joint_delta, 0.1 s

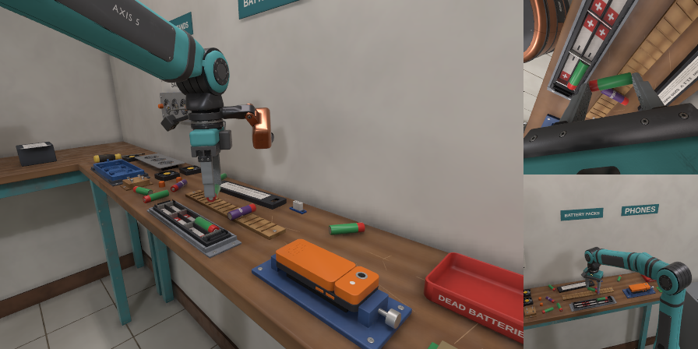R joints -33 -1 109 -1 71 65, 546 307 77, 0 -1 -100, 53 85 -1, 64. Camera 343 -256 271, 48 83 -28, 86 -51 -4

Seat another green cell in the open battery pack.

R430498509507490276490
